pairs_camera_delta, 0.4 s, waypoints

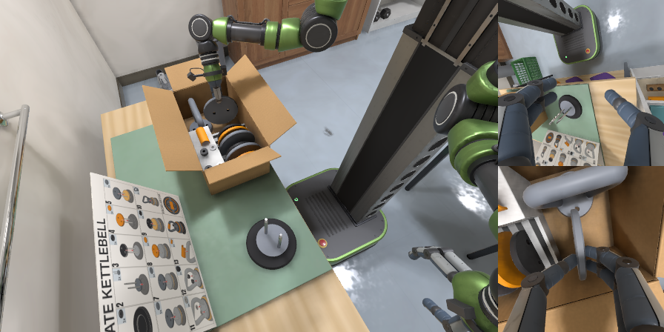R -116 -256 908, 3 47 88, -24 -85 46, 5, tips 0 -11 144, 12 11 146, -12 11 146. L 333 213 453, 2 15 99, 8 99 -15, 70, tips 0 44 145, 12 -43 147, -12 -43 147. Base. Camera 776, -5 -55 -83

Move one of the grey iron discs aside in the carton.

R: position x=+1 y=+10 z=+14 rotation rx=+0.3 ry=-0.1 rz=+0.1 grip=-5 thumb thumb_x=+0 thumb_y=+30 thumb_z=-19 index index_x=+0 index_y=-24 index_z=-12 middle middle_x=+0 middle_y=-24 middle_z=-13 | L: position x=+1 y=+1 z=+0 rotation rx=+0.0 ry=+0.0 rz=+0.0 grip=+1 thumb thumb_x=+0 thumb_y=+0 thumb_z=+0 index index_x=+0 index_y=+0 index_z=+0 middle middle_x=+0 middle_y=+0 middle_z=+0 | base forward=+0 left=+0 turn_left=+0.0
